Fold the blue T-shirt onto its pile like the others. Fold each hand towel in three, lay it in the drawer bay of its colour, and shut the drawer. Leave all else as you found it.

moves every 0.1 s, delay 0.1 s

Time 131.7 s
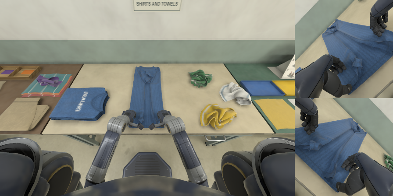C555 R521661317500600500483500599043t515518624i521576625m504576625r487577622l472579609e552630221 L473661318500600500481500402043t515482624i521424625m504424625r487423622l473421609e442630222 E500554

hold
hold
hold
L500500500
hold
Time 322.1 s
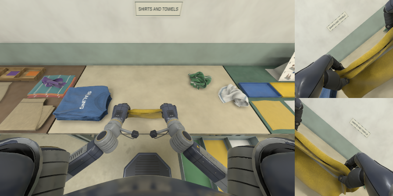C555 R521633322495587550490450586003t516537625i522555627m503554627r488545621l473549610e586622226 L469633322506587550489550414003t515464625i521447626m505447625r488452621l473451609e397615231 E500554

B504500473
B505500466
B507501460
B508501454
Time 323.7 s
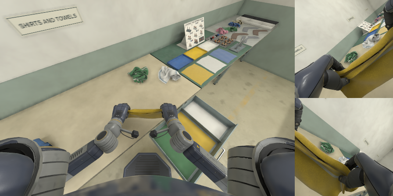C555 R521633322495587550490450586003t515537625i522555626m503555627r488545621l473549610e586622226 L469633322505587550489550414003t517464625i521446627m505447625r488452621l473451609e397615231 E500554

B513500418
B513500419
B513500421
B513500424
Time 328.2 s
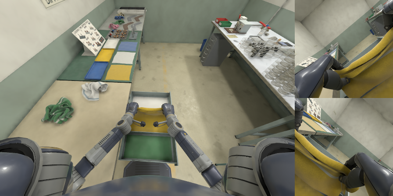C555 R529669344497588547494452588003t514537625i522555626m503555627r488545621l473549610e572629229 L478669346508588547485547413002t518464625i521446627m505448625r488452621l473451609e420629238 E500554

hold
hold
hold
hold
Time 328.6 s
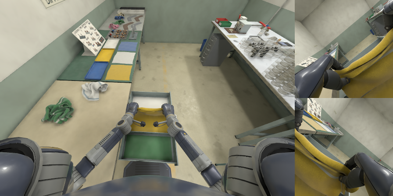C555 R529669344496588547494453588003t514537625i522555626m503555627r488545621l473549610e572629230 L478669346508588547485547413002t518464625i521446627m505448625r488452621l473451609e420629238 E500554

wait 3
R500501500 L500502501
R500504501 L500506504
R501508503 L500510505500500501500
R501511503 L499513505
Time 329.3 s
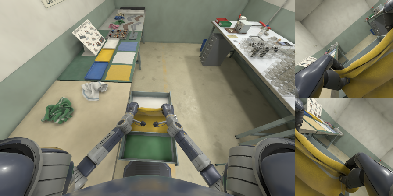C555 R529671345497588547494453588003t514537625i522555626m503555627r488545621l473549610e572629230 L477671348508588547485547413002t518464625i521446627m505448625r488452621l473451609e421630238 E500554

R500513500 L498513502
R499513496e501500500 L498513497
R500512491 L499512492
R501511488 L499511488
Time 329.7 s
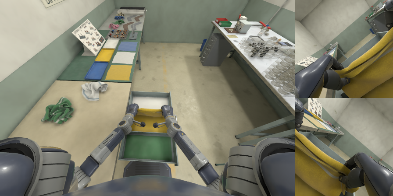C555 R529677344496588547494453588003t514537625i522555626m503555627r488545621l473549610e570629230 L477677348508588547484547413002t518464625i521446627m505448625r488452621l473451609e424630238 E500554

R501510487501500500500 L499510486
R500509487 L499509486
R499508486 L499509486
R499507486501500500500 L499509486501501500500
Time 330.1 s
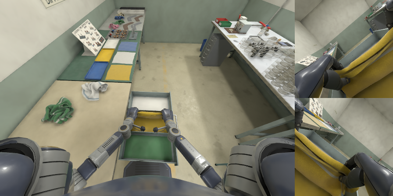C555 R529681339497588548494452588003t514537625i522555626m503555627r488545621l473549610e572628228 L477681343507588547484547413002t518464625i521446627m505448625r488452621l473451609e422629236 E500554

R500507486 L500508486
R500508486 L499507485
R499508486 L499507485501500500500e490496500
R500508485501500500500 L499508486e490496501
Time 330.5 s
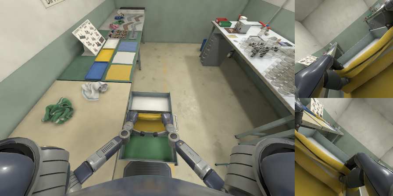C555 R529684333496587549493451587003t514537625i522555626m503555627r488545621l473549610e575627226 L476685337508587548484549414002t518464625i521446627m505448625r488452621l473451609e418628234 E500554

R500509485 L499508487
R499508486501500500500 L499507487501500500500
R499506488 L499506489
R500505491 L500504492
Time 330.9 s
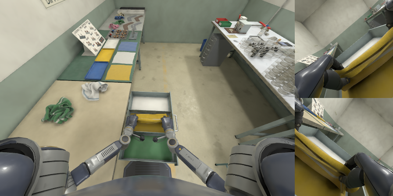C555 R528688327496587550493450586003t514537625i522555626m503555627r488545621l473549610e578625224 L476689331508587549484550415002t518464625i521446627m505448625r488452621l473451609e414626235 E500554

R500502495 L500502495
hold
hold
hold
hold
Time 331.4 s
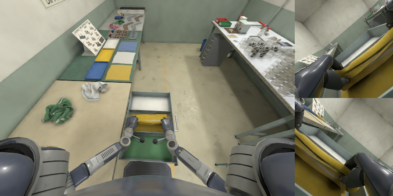C555 R528689326496587550493450586003t514537625i522555626m503555627r488545621l473549610e579625224 L476690330508587549484550415002t518464625i521446627m505448625r488452621l473451609e414626234 E500554

Rt502518493i499490496m501494496r499502500l499503500 Lt499481493i499511496m500502499r500497501l499498501
Rt501503498i499503499m501505498r499511501l498510501 Lt498496497i500498499m499491500r499491501l497490502
Rt501485500i499517500m501514499r498529503l498522501 Lt497514499i500483500m499481500r499475501l498478501
Rt500479500i499520499m501517499r499528501l499525500 Lt497520499i499480499m500478500r500473500l500475499
Rt500479500i499519499m500515499r501518499l501518499 Lt498521500i499482498l502484499
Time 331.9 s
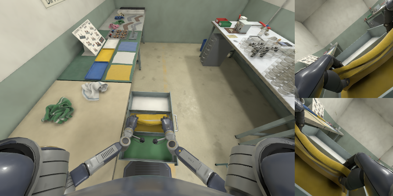C555 R528689326496587550493450586020t515530625i521565626m504565626r486566624l471565611e579625224 L476689330508587549484550415021t516471624i521435627m504434625r487435622l470434611e414626234 E500554

Rt500490499i500509499m500510499r501508498l502510498 Lt500510500i500490499m500492500l501491499
Rt500497500r501503499 Lt500503500i500496500l502495499
Ri500499500 Ll501497499
Rl500501500 Lt500499500
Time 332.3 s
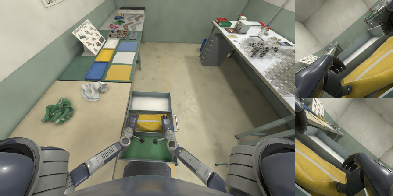C555 R528689326496587550493450586048t515515624i521578625m504578625r487578622l472579609e579625224 L476689330508587549484550415048t515485624i521422626m504422625r488422621l472421609e414626234 E500554

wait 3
R499497494 L499497493
R499493488 L499493486501499499500
R499489483 L500488479
R498484478 L500485475
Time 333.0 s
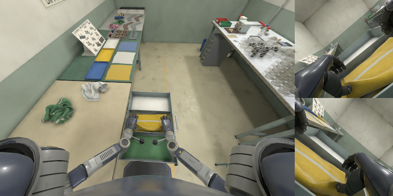C555 R528688323496587550493450586048t515515625i521577625m504578625r488578622l472580609e580624223 L476688327508586550485550415047t515484624i521422626m504422625r488422621l472420609e411625233 E500554

R499482476 L499482474499500500500e482488494
R499480477499500500500 L499480476498500500500e482488494
R499478480497500500500 L499478479497500500500e485488493
R500476483495500499500e512488491 L498475483496500501500e487488492
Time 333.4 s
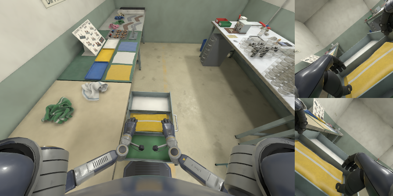C555 R527680314496587549494451587047t515515625i521577625m504578625r488578622l472580609e586619218 L475680316508587549485550414047t515484624i521422626m504422625r488422621l472420609e404620231 E500554

R502474487493499499500 L497473488493501501500e488489493
R505472490491499499500 L495472492491501502500e487489496
R508470493491499499500 L492471494491502502500
R510471494491498499500 L490471495491502502500
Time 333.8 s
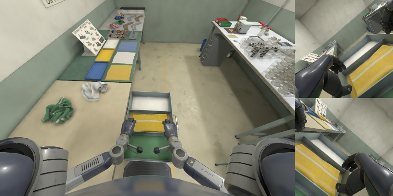C555 R529668307497592540493460591047t515515625i521577625m504578625r488578622l472580609e591613214 L474669310507591540484541410047t515484624i521422626m504422625r488422621l472420609e398615228 E500554

R512472496491498499500 L487472497491501502500
R513473496492498499500e518488506 L486472498492501502500
R515473496492499499500e518488508 L486473499492502501500
R514475497493499499500e516489508 L486475499493502501500
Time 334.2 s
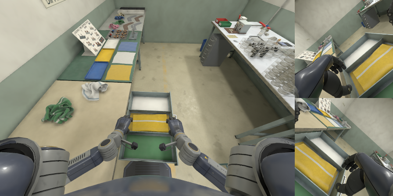C555 R534656305498596527489473596047t515515625i521577625m504578625r488578622l472580609e598608215 L468656308505596527481528406047t515484624i521422626m504422625r488422621l472420609e392609229 E500554

R509483498495499500500 L490483499495501501500e488489510
R505491499 L495491500e492493511
R503494499499500500500 L497497497498500501500e487488520
R503495499499500499500 L495500493496500501500e474468550
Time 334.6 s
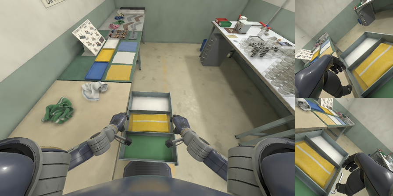C555 R538648304498598520488480597047t515515625i521577625m504578625r488578622l472580609e603604217 L464648308505598520478520404047t515484624i521422626m504422625r488422621l472420609e386604233 E500554

R503495500498500499500 L495497498498500500500e471449582
R502496500 L499493506501500500500e485455575
L502494506502500500500e498479538
R501500499
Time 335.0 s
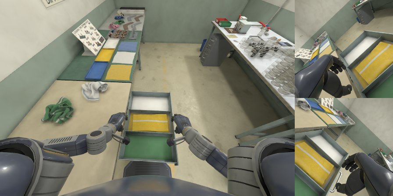C555 R539646304498598518488482598047t515515625i521577625m504578625r488578622l472580609e604604218 L462647307504598517478518404047t515484624i521422626m504422625r488422621l472420609e377586260 E500554

hold
hold
hold
hold
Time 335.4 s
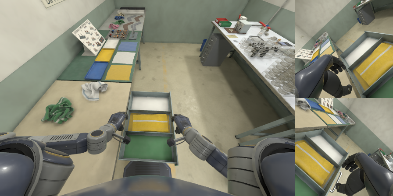C555 R539646304498598518488482598047t515515625i521577625m504578625r488578622l472580609e604603218 L462646308504598518478519404047t515484624i521422626m504422625r488422621l472420609e377585263 E500554

R500501500
hold
hold
hold
